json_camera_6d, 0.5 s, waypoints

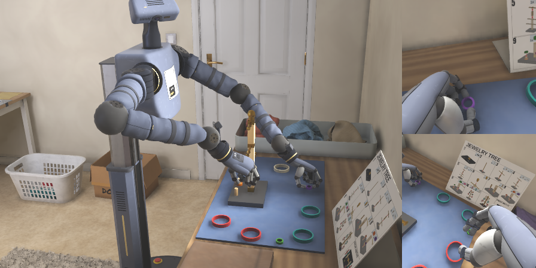R 142 159 1480, 8 79 61, 99 1 -15, 26, tips 15 26 124, 23 68 125, 6 67 125, -10 41 66, -22 39 59. L 443 228 1811, 4 99 -13, -100 4 0, 10, tips 18 -29 106, 18 -64 108, 6 -44 66, -10 -40 59, -21 -40 53. Base. Camera 892, -4 -94 -35
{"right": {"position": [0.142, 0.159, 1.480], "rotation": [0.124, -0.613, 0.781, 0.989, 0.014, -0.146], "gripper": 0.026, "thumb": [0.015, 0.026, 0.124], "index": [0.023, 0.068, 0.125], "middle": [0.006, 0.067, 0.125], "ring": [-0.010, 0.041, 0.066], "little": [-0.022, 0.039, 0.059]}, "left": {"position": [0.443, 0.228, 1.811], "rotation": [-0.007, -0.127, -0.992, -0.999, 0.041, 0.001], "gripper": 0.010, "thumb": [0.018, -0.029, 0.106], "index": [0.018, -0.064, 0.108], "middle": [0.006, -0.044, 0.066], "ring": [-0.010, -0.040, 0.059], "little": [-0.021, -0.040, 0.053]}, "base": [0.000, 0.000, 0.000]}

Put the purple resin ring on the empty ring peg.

{"right": {"position": [0.142, 0.158, 1.481], "rotation": [0.124, -0.612, 0.781, 0.989, 0.013, -0.147], "gripper": 0.027, "thumb": [0.014, 0.025, 0.124], "index": [0.023, 0.068, 0.125], "middle": [0.006, 0.068, 0.125], "ring": [-0.010, 0.041, 0.065], "little": [-0.021, 0.039, 0.059]}, "left": {"position": [0.389, 0.133, 1.861], "rotation": [0.087, -0.135, -0.987, -0.992, 0.076, -0.098], "gripper": 0.000, "thumb": [0.018, -0.031, 0.105], "index": [0.019, -0.059, 0.106], "middle": [0.006, -0.045, 0.064], "ring": [-0.010, -0.042, 0.057], "little": [-0.021, -0.041, 0.052]}, "base": [0.000, 0.000, 0.000]}
